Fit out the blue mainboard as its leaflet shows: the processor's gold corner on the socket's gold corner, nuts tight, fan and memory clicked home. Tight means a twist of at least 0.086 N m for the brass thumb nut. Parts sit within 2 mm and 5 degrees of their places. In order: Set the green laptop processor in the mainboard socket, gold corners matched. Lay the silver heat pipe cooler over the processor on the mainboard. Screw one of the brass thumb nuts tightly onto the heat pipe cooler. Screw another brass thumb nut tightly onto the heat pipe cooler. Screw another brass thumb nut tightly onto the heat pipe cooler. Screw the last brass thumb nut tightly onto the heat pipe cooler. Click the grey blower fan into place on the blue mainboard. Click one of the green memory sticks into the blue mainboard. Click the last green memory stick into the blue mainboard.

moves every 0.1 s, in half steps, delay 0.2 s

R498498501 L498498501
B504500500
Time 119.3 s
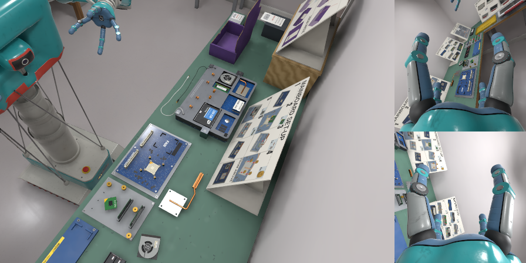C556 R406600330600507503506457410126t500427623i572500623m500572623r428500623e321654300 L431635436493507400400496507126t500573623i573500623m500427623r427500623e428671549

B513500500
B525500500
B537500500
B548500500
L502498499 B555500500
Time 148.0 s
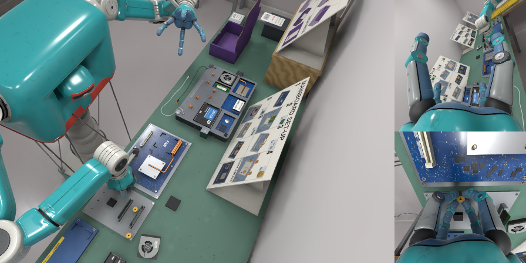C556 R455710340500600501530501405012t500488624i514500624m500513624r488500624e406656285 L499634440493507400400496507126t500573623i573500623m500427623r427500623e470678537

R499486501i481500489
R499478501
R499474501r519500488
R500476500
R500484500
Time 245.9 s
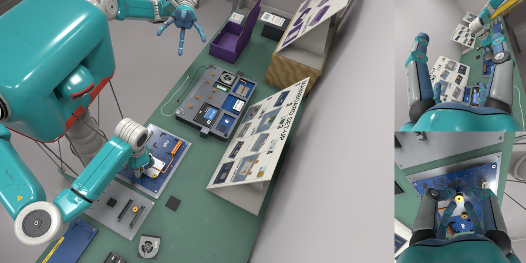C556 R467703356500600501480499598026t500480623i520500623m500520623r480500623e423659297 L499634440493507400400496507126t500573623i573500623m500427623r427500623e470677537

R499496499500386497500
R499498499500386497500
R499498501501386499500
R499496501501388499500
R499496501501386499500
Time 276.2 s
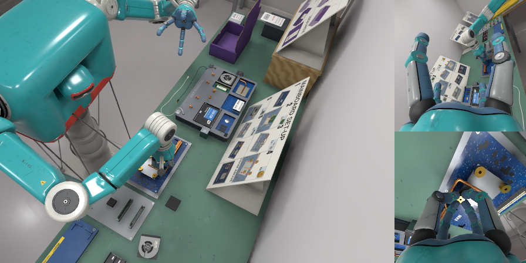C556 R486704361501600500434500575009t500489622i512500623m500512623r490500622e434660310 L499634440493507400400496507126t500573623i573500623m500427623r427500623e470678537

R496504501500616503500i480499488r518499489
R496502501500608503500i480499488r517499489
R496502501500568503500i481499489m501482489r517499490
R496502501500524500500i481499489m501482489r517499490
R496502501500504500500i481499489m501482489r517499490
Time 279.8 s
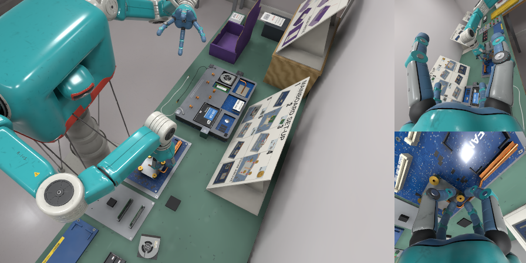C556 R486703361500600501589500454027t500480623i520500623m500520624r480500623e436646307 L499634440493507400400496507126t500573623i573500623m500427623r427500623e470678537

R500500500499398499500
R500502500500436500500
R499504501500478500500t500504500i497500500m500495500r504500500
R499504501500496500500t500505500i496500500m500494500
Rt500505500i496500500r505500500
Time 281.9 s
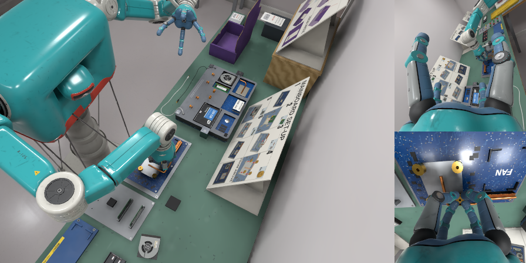C556 R486704361500600500598500518009t500489623i511500622m500511623r488500622e436645307 L499634440493507400400496507126t500573623i573500623m500427623r427500623e470678537

R496500501499614501500e497516500
R496500501501614501500
R496500501501614501500
R496500501499614501500
R496500501499614501500
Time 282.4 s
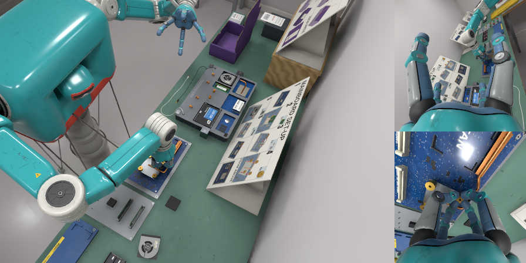C556 R486704361500600501565501424009t500489623i511500622m500511622r488500622e436648307 L499634440493507400400496507126t500573623i573500623m500427623r427500623e470678537

R496500501500614500500t500516491i481501489m501478486r522501487
R496500501500614500500
R496500501501614501500
R496502501501614501500
R496502501499614501500e499522504
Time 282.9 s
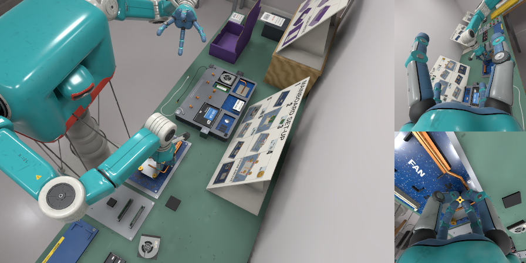C556 R486704361500600501466501406009t500489623i511500622m500511623r489500622e435650307 L499634440493507400400496507126t500573623i573500623m500427623r427500623e470678537

R496502501499614501500i481501489m501477486r522501486
R496502501500614503500i481501489m501477485r522501486
R496502501499614501500
R497502500499616501500i479501487m501477485r520501487
R494504500500616503500i478501486m502477485r520501486
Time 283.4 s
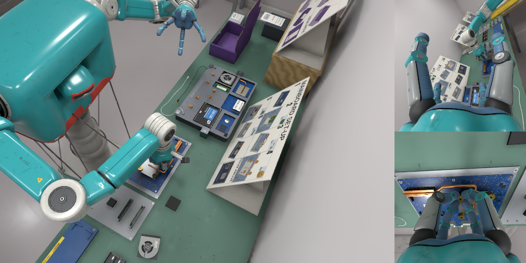C556 R486704362500600501401501484009t500489623i512500623m500511623r490500622e435654308 L499634440493507400400496507126t500573623i573500623m500427623r427500623e470678537

R494504500500614503500i478501486m502477485r521501486
R494504500500614503500i479501487m502477485r521501486
R494504500500614503500i479502487m502477485r521502486e496528507
R496504501500616503500i479502487m502477485r521502486
R496504501500614503500t501515491i480502487m502477485r522502486
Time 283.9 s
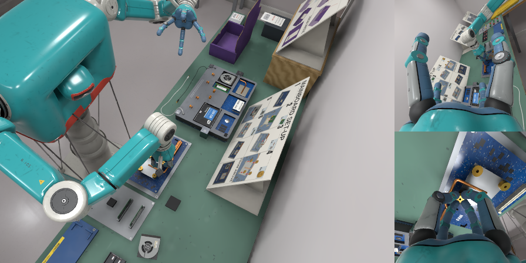C556 R486704361501600501438500578009t500489623i511500623m500511623r489500623e434658309 L499634440493507400400496507126t500573623i573500623m500427623r427500623e470678537

R496502501499614501500i480502487m502477484r522502485
R494502500499608501500t501513493i485501491m502482489r517501490
R494498500501568501500t500504498i495501497m501494497r506501497
R494494500501524501500t500499500i501500500m500501500r499500500
Rt500498500i502500500m500502500r499500500
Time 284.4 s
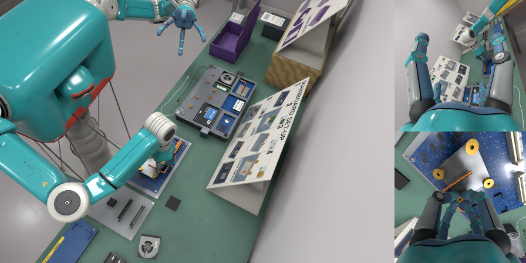C556 R486704361501600500536499593009t500488623i511500623m500511623r488500622e434664311 L499634440493507400400496507126t500573623i573500623m500427623r427500623e470678537

Rt500497500i503500500m500502500r498500500
Rt500496500i504500500m500503499r497500500
Rt500494500i507500501m500507500r494500500
Rm500506500r493500500
Ri504500500m500504500
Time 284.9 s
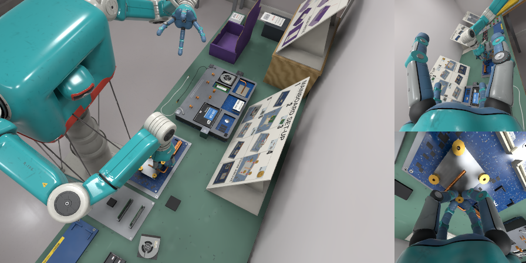C556 R485704361500600501546499589016t500485623i514500623m500514623r485500623e434664311 L499634440493507400400496507126t500573623i573500623m500427623r427500623e470678537

R500496500500494500500r495500500
R500494500500454500500
R499492501499410499500i501500500r500500501
R499494501500392497500r502500500e504460487
R499496501501388499500r503500500
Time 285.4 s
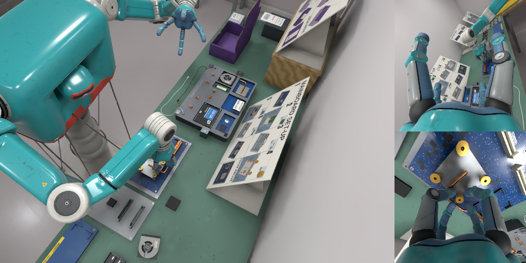C556 R485703361500600501533499595026t500480623i519500623m500520623r477500623e434663311 L499634440493507400400496507126t500573623i573500623m500427623r427500623e470678537

R500496500501388499500
R500498500500388500500
R500496500500388500500
R500496500501388499500
R497496500501388499500
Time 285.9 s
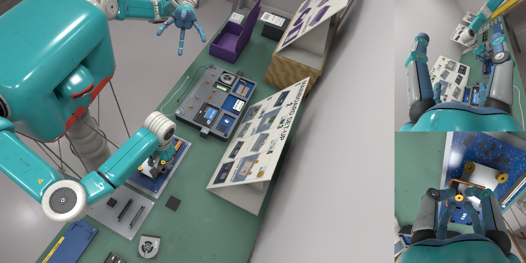C556 R485703361500600501434500575026t500480623i520500623m500520623r480500623e435655308 L499634440493507400400496507126t500573623i573500623m500427623r427500623e470677537

R497498500499388499500
R499496501500386497500
R499496501501388499500
R500498500500388500500
R500498500500388500500
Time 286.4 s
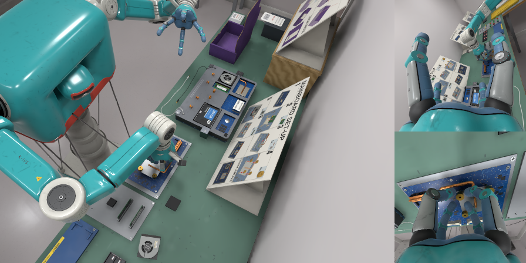C556 R485703362500600501402501480026t500480623i520500623m500520623r480500623e435651308 L499634440493507400400496507126t500573623i573500623m500427623r427500623e470677537

R499496501501386499500
R499496499501388499500
R500498500499388499500
R499498501499386499500
R499496501501388499500
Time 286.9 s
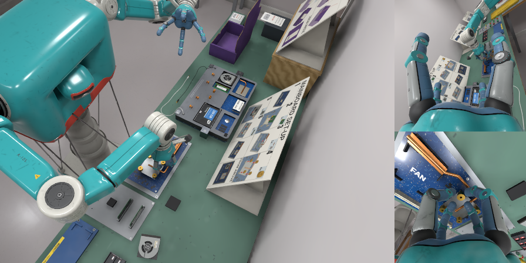C556 R485703361500600501470501405026t500480623i520500623m500520623r480500623e435648307 L499634440493507400400496507126t500573623i573500623m500427623r427500623e470677537

R497496500501388499500
R499498501500388500500
R500498500500388500500
R500498500501388499500
R499500499500388497500
